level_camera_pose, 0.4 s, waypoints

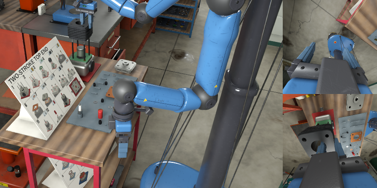R -223 690 1543, 0 100 0, 97 0 -24, 31. L -4 786 800, 0 100 0, -13 0 99, 94. Base. Camera 1775, 5 58 81, 100 -8 0
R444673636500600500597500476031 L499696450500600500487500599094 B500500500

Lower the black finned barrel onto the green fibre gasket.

R445675636499600500597501476000
